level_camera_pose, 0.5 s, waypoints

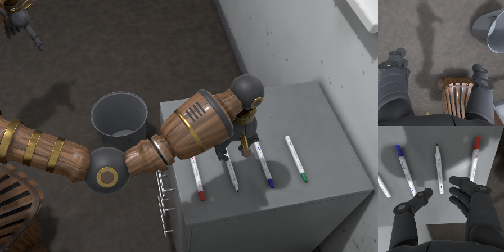R 149 856 533, 0 100 0, -98 0 -20, 33, tips 0 -26 145, 23 24 146, 0 24 146, -23 24 146. L -591 1019 1111, 0 100 0, 84 0 -55, 126, tips 0 76 145, 23 -74 147, 0 -74 147, -23 -74 147. Camera 1557, 3 82 58, 100 -4 0
R537714383500600500402500480033t500500500i500500500m500500500r500500500 L352755528500600500584500445126t500500500i500500500m500500500r500500500

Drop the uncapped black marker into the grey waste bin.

R538735383500600500402500479033
